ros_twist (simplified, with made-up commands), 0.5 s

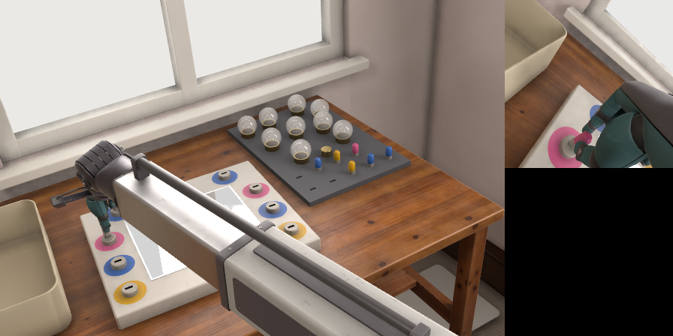R 866 -119 863, 2 -1 -100, 90 -44 2, 0, tips 16 37 121, 16 63 122, 7 32 70, -8 28 64, -17 31 57. Base. Camera -5 374 1566, 57 -62 -54, -78 -62 -10

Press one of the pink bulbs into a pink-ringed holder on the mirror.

twist: {linear: {x: 0.000, y: 0.001, z: -0.006}, angular: {x: 0.00, y: 0.00, z: 0.00}}
gripper: {position: 0.000}
thumb: {thumb_x: 0.000, thumb_y: 0.000, thumb_z: 0.000}
index: {index_x: 0.000, index_y: 0.000, index_z: 0.000}
middle: {middle_x: 0.000, middle_y: 0.000, middle_z: 0.000}
ring: {ring_x: 0.000, ring_y: 0.000, ring_z: 0.000}
little: {little_x: 0.000, little_y: 0.000, little_z: 0.000}
cmd_vel: {linear: {x: 0.000, y: 0.000}, angular: {z: 0.000}}
